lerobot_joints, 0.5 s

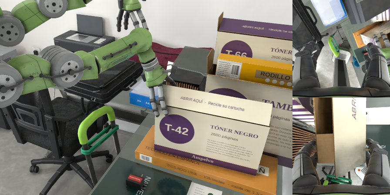R joints -25 27 43 24 129 98 -51, 673 -17 1002, 34 -22 -91, -67 -73 -7, 126, tips 18 -71 146, 18 71 147, -18 71 147, -18 -72 146. L joints 8 33 69 14 124 146 -139, 636 263 1192, 7 -4 -100, 29 -96 5, 126, tips 18 74 147, 18 -74 147, -18 -74 147, -18 74 147. Torso joints 829. Camera 274 -805 1562, 31 79 -52, 93 -37 0
{"right_j1.pos": -25.1, "right_j2.pos": 27.4, "right_j3.pos": 43.2, "right_j4.pos": 24.1, "right_j5.pos": 129.4, "right_j6.pos": 98.2, "right_j7.pos": -50.8, "right_grip.pos": 100, "right_thumb_x.pos": 18.3, "right_thumb_y.pos": -71.2, "right_thumb_z.pos": 146.4, "right_index_x.pos": 18.4, "right_index_y.pos": 70.9, "right_index_z.pos": 147.1, "right_middle_x.pos": -18.4, "right_middle_y.pos": 70.9, "right_middle_z.pos": 146.9, "right_ring_x.pos": -18.4, "right_ring_y.pos": -72.1, "right_ring_z.pos": 146.5, "left_j1.pos": 7.8, "left_j2.pos": 33.0, "left_j3.pos": 69.0, "left_j4.pos": 13.8, "left_j5.pos": 123.8, "left_j6.pos": 146.4, "left_j7.pos": -138.9, "left_grip.pos": 100, "left_thumb_x.pos": 18.4, "left_thumb_y.pos": 74.0, "left_thumb_z.pos": 146.6, "left_index_x.pos": 18.4, "left_index_y.pos": -74.1, "left_index_z.pos": 146.5, "left_middle_x.pos": -18.4, "left_middle_y.pos": -74.1, "left_middle_z.pos": 146.5, "left_ring_x.pos": -18.4, "left_ring_y.pos": 74.1, "left_ring_z.pos": 146.5, "t1.pos": 829.2}

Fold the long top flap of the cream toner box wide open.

{"right_j1.pos": -21.7, "right_j2.pos": 25.6, "right_j3.pos": 51.0, "right_j4.pos": 24.9, "right_j5.pos": 131.5, "right_j6.pos": 105.3, "right_j7.pos": -59.2, "right_grip.pos": 100, "right_thumb_x.pos": 18.3, "right_thumb_y.pos": -71.5, "right_thumb_z.pos": 146.7, "right_index_x.pos": 18.4, "right_index_y.pos": 70.1, "right_index_z.pos": 147.3, "right_middle_x.pos": -18.4, "right_middle_y.pos": 70.8, "right_middle_z.pos": 147.0, "right_ring_x.pos": -18.4, "right_ring_y.pos": -70.7, "right_ring_z.pos": 146.3, "left_j1.pos": 7.7, "left_j2.pos": 33.0, "left_j3.pos": 69.0, "left_j4.pos": 13.8, "left_j5.pos": 123.8, "left_j6.pos": 146.4, "left_j7.pos": -138.9, "left_grip.pos": 100, "left_thumb_x.pos": 18.4, "left_thumb_y.pos": 74.0, "left_thumb_z.pos": 146.6, "left_index_x.pos": 18.4, "left_index_y.pos": -74.1, "left_index_z.pos": 146.5, "left_middle_x.pos": -18.4, "left_middle_y.pos": -74.1, "left_middle_z.pos": 146.5, "left_ring_x.pos": -18.4, "left_ring_y.pos": 74.1, "left_ring_z.pos": 146.5, "t1.pos": 829.2}
